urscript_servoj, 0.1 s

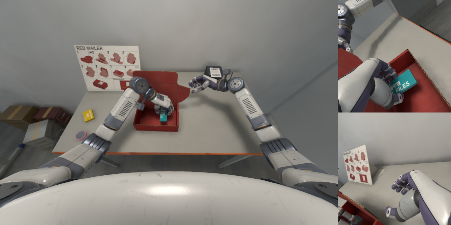R joints 31 35 -25 87 89 -52 20, 614 -137 941, -11 86 -50, 99 14 1, 45, tips 15 17 124, 21 77 126, 4 77 126, -13 78 121, -28 80 109. L joints 32 16 -33 98 62 -92 -47, 483 29 865, 0 0 -100, 3 100 0, 35, tips 15 -20 124, 21 -70 125, 4 -70 125, -12 -69 122, -27 -66 109. Torso joints 706. Base. Head 0 56. Camera 121 -1 1405, 56 0 -83, 0 -100 0
servoj([0.5334, 0.6075, -0.4314, 1.5124, 1.5494, -0.9016, 0.3492]) # right
rq_move(135) # right
set_thumb([0.015, 0.017, 0.124]) # right
set_index([0.021, 0.077, 0.126]) # right
set_middle([0.004, 0.077, 0.126]) # right
set_ring([-0.013, 0.078, 0.121]) # right
set_little([-0.028, 0.080, 0.109]) # right
servoj([0.5668, 0.2707, -0.5705, 1.7019, 1.0734, -1.6030, -0.8194]) # left
rq_move(163) # left
set_thumb([0.015, -0.020, 0.124]) # left
set_index([0.021, -0.070, 0.125]) # left
set_middle([0.004, -0.070, 0.125]) # left
set_ring([-0.012, -0.069, 0.122]) # left
set_little([-0.027, -0.066, 0.109]) # left
set_torso([0.706])
set_base([0.000, 0.000, 0.0000])
set_head([-0.0004, 0.9760])

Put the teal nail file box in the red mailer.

rq_move(134) # right
set_thumb([0.015, 0.016, 0.124]) # right
set_middle([0.004, 0.077, 0.125]) # right
servoj([0.5182, 0.2682, -0.5959, 1.6391, 1.0424, -1.5178, -0.8975]) # left
rq_move(202) # left
set_thumb([0.015, -0.037, 0.121]) # left
set_index([0.021, -0.060, 0.123]) # left
set_middle([0.004, -0.066, 0.124]) # left
set_ring([-0.013, -0.066, 0.121]) # left
set_little([-0.027, -0.067, 0.109]) # left
set_base([0.000, 0.000, 0.0004])
set_head([-0.0020, 0.9759])
